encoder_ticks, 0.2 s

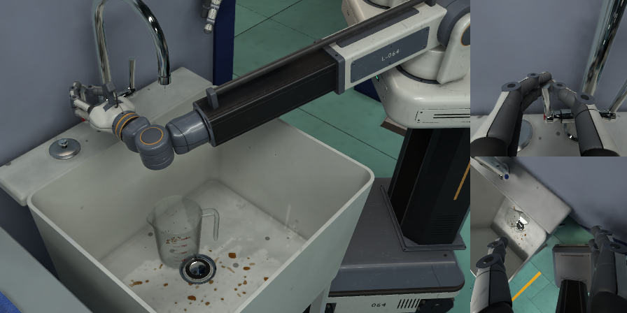R joints -15 106 34 9 -84 111, 548 8 461, 30 25 -92, -4 -96 -28, 126, tips 0 -75 146, 12 74 147, -12 74 147. L joints 24 80 261 93 -74 -11, 822 257 437, 65 -76 0, -76 -65 -1, 0, tips 0 2 143, 12 -4 145, -12 -6 146. Torso joints 603. Camera 597 1243 1140, -8 -74 -67, -100 7 4
1872,3252,34,2155,1089,3312,126,0,-75,146,12,74,147,-12,74,147,2322,2953,261,3108,1208,1918,0,0,2,143,12,-4,145,-12,-6,146,603

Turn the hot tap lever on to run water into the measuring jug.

1871,3252,33,2154,1089,3313,126,0,-75,146,12,74,147,-12,74,147,2347,2949,249,3105,1184,1915,0,0,-16,132,12,12,138,-12,11,137,603
